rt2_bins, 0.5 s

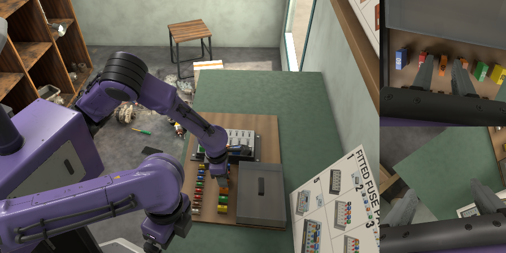R 489 2 293, 0 0 -100, 0 100 0, 94. L 452 355 44, 16 6 -98, 34 -94 0, 34. Base. Camera 701 -223 905, -39 61 -69, 88 47 -7

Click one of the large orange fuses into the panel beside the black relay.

0 128 128 128 128 128 128 0 128 128 128 128 128 128 255 128 128 128
